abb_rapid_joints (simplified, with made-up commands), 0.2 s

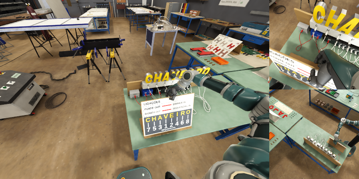R joints 74 73 -87 86 101 -66 21, 487 -350 245, -47 35 -81, 87 0 -50, 12, tips 18 27 106, 18 65 108, 6 44 74, -10 40 69, -21 39 59. Torso joints 875. Base. Head -11 46. Camera 132 -22 778, 68 -14 -72, -20 -98 0
MoveAbsJ [73.7,72.8,-86.6,86.4,100.9,-65.8,20.5], v10, fine, tool0;
g_MoveTo 12.5;
Set_thumb [17.5,26.9,106.3];
Set_index [17.6,65.0,107.8];
Set_middle [6.0,43.7,73.7];
Set_ring [-9.7,40.2,68.7];
Set_little [-21.2,38.8,58.9];
Set_torso [875.0];
Set_base [0.0,0.0,0.0];
Set_head [-11.5,45.8];

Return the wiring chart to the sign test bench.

MoveAbsJ [77.7,71.9,-88.5,83.7,102.4,-67.9,19.3], v150, fine, tool0;
g_MoveTo 8.8;
Set_thumb [17.9,30.3,105.0];
Set_index [17.1,64.8,107.7];
Set_middle [5.7,43.8,73.7];
Set_ring [-9.7,40.2,67.7];
Set_little [-21.2,39.6,59.7];
Set_head [-11.4,45.8];
